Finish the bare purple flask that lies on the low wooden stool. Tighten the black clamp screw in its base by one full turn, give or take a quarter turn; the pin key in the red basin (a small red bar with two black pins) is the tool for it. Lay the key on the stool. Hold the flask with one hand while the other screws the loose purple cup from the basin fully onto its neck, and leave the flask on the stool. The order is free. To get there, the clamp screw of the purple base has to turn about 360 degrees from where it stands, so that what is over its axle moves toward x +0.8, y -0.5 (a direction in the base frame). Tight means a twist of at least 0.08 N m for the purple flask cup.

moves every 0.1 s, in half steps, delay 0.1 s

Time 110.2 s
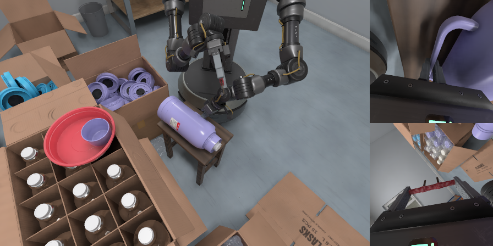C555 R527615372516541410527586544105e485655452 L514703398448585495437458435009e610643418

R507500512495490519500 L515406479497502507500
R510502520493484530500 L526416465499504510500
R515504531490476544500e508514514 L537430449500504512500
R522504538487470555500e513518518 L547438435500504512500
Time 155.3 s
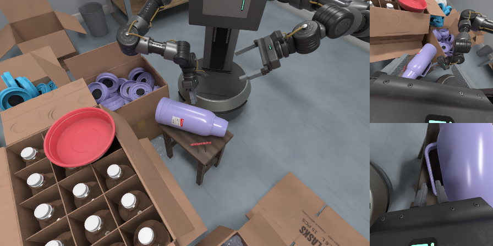C555 R507697422516586452470458415028e434623446 L543615394416554505496484599110e658590416

R495444526501500502540e536414456
R498450520501500502540e539406457
R499454517501500502540e541408463
R498454515501500502531e543408471
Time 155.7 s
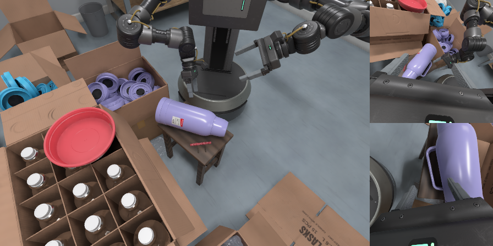C555 R506686427516586452470458415086e439608439 L543615394416554505496484599110e658590416

R498456515e542408474
R498458513
R499472510
R500488504
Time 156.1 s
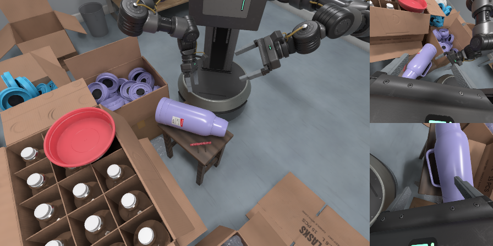C555 R506678429516586452470458414110e447591434 L543615394416554505496484599110e658590416

hold
hold
hold
hold
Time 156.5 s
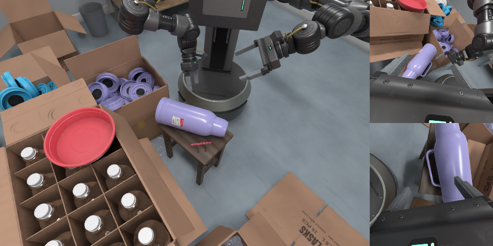C555 R506677430516586452470458414110e448589434 L543615394416554505496484599110e658590416

hold
hold
hold
hold
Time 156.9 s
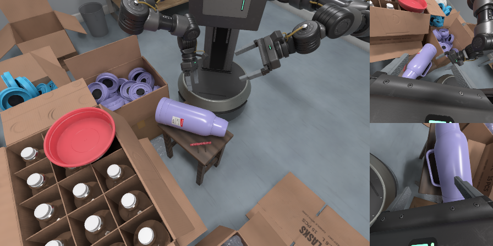C555 R506677430516586452470458414110e448589434 L543615394416554505496484599110e658590416

hold
hold
hold
hold
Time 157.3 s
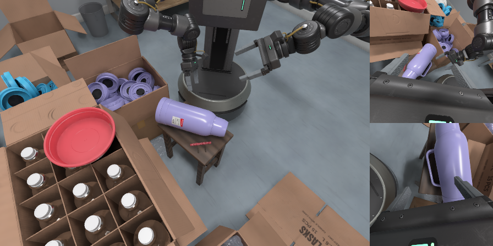C555 R506677430516586452470458414110e448589434 L543615394416554505496484599110e658590416

done
